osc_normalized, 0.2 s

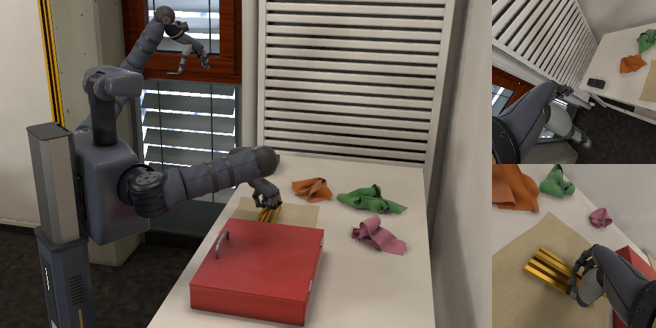R 574 -124 833, 0 0 -100, 61 -79 0, 3, tips 18 33 107, 19 57 108, 7 45 63, -10 43 56, -22 41 51. L 543 281 1270, 0 0 -100, -100 0 0, 96, tips 15 12 123, 21 -106 124, 4 -106 125, -13 -107 122, -28 -104 102. Base. Camera -597 -1512 1747, 57 73 -38, 79 -61 0

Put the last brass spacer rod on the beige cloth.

[-0.005, 0.007, -0.039, 0.000, 0.000, 0.000, 1.00, 0.000, 0.000, 0.000, -0.002, -0.006, -0.003, 0.000, 0.000, 0.000, 0.000, 0.000, 0.000, 0.000, 0.000, 0.000, 0.000, 0.000, 0.000, 0.000, 0.000, 0.000, -1.00, 0.000, 0.000, 0.000, 0.000, 0.000, 0.000, 0.000, 0.000, 0.000, 0.000, 0.000, 0.000, 0.000, 0.000, 0.000, 0.000, 0.000, 0.000]
